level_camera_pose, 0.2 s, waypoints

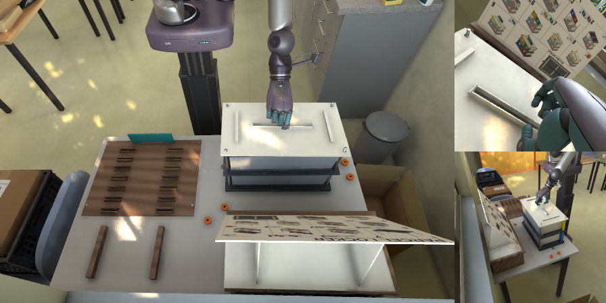R 137 648 564, 0 100 0, -3 0 -100, 18, tips 17 24 106, 17 70 107, 6 44 74, -10 40 66, -21 39 59. Base. Camera 917, -5 82 57, 100 6 0
R534662391500600500497500400018t500500500i500500500m500500500r500500500l500500500 B500500500

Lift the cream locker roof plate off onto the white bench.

Rt500500501
